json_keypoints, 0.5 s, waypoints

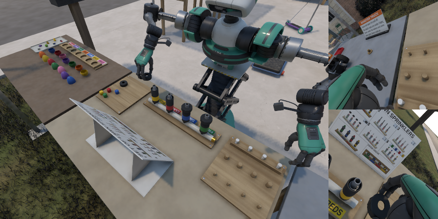R 514 -214 170, 1 -1 -100, 100 9 1, 48, tips 15 15 124, 24 78 125, 6 77 125, -10 41 60, -21 40 55. L 479 511 126, -1 0 -100, -76 -65 1, 39, tips 15 -20 125, 24 -73 125, 6 -73 125, -10 -40 66, -21 -39 59. Base. Camera 991 375 699, -48 -48 -73, -67 74 -3
{"right": {"points": [512.8, -212.5, 289.5, 479.8, -217.5, 169.4, 547.4, -211.1, 169.7], "thumb": [14.8, 14.6, 123.8], "index": [23.7, 77.7, 125.4], "middle": [6.2, 77.4, 125.2], "ring": [-10.0, 41.1, 60.2], "little": [-21.3, 40.0, 54.7]}, "left": {"points": [479.7, 511.1, 245.8, 456.6, 492.2, 126.0, 501.2, 530.0, 125.7], "thumb": [14.9, -19.7, 124.6], "index": [24.0, -73.5, 125.1], "middle": [5.8, -73.0, 125.3], "ring": [-9.7, -40.0, 65.8], "little": [-21.1, -39.3, 59.4]}, "base": [0.0, 0.0, 0.000]}

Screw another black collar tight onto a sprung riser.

{"right": {"points": [527.0, -98.5, 311.6, 503.5, -109.8, 191.5, 552.5, -88.9, 191.7], "thumb": [15.0, 18.8, 123.8], "index": [23.5, 74.7, 125.3], "middle": [6.1, 74.8, 124.6], "ring": [-10.1, 40.9, 60.2], "little": [-21.1, 39.7, 55.1]}, "left": {"points": [479.9, 511.5, 245.3, 456.8, 492.4, 125.5, 501.4, 530.2, 125.2], "thumb": [15.0, -19.2, 124.6], "little": [-21.3, -39.2, 59.3]}, "base": [-0.1, -0.2, 0.000]}
